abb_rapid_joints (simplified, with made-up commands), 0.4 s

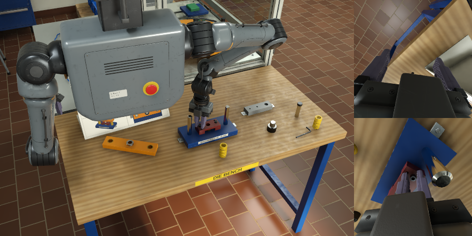R joints 57 74 -111 125 -47 -35 -10, 216 -335 70, 0 0 -100, 67 74 0, 19. L joints -6 10 -3 115 29 -110 16, 380 300 132, 0 0 -100, 63 -77 0, 94. Torso joints 601. Base. Camera -938 119 1144, 73 -22 -64, -29 -96 0
T_ROB_R: MoveAbsJ [56.9,74.3,-110.5,124.9,-47.1,-34.8,-9.6], v10, fine, tool0;
T_ROB_R: g_MoveTo 18.8;
T_ROB_L: MoveAbsJ [-6.2,9.9,-3.4,114.6,29.0,-110.3,16.3], v10, fine, tool0;
T_ROB_L: g_MoveTo 94.0;
Set_torso [600.7];
Set_base [0.0,0.0,0.0];

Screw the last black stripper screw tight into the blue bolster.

T_ROB_R: MoveAbsJ [58.8,74.0,-112.8,125.0,-46.8,-34.8,-60.3], v30, fine, tool0;
